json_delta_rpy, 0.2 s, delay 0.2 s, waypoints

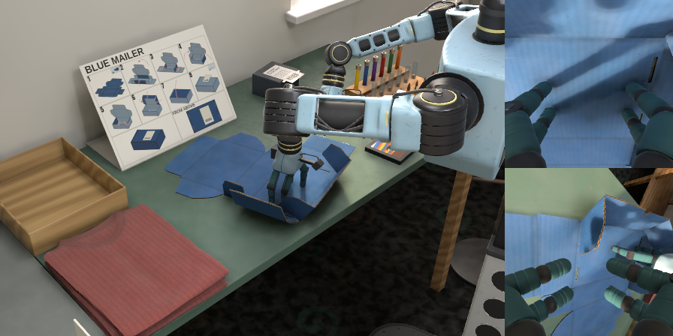R 436 -149 891, -13 53 -84, -16 83 54, 34, tips 19 -25 109, 19 25 109, -19 25 110, -19 -25 110. L 449 35 816, 0 0 -100, -1 100 0, 87, tips 19 52 131, 19 -52 131, -19 -51 131, -19 51 131. Base. Camera -128 1197 1807, 41 -70 -58, -86 -51 0

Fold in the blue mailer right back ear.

{"right": {"position": {"x": 120.1, "y": -20.0, "z": -73.1}, "rotation": {"roll": -10.1, "pitch": -3.7, "yaw": -10.6}, "thumb": {"thumb_x": 0.0, "thumb_y": 0.0, "thumb_z": -0.1}, "index": {"index_x": 0.0, "index_y": 0.2, "index_z": 0.1}, "middle": {"middle_x": 0.0, "middle_y": 0.1, "middle_z": 0.2}, "ring": {"ring_x": 0.0, "ring_y": 0.2, "ring_z": -0.9}}, "left": {"position": {"x": -0.8, "y": 1.9, "z": -12.2}, "rotation": {"roll": 0.2, "pitch": 0.3, "yaw": 0.0}, "thumb": {"thumb_x": 0.1, "thumb_y": -0.1, "thumb_z": 0.2}, "index": {"index_x": 0.0, "index_y": 0.0, "index_z": 0.1}, "middle": {"middle_x": 0.0, "middle_y": -1.5, "middle_z": 0.9}, "ring": {"ring_x": 0.0, "ring_y": -0.3, "ring_z": 0.1}}, "base": {"forward": -0.1, "left": -0.2, "turn_left": 0.0}}
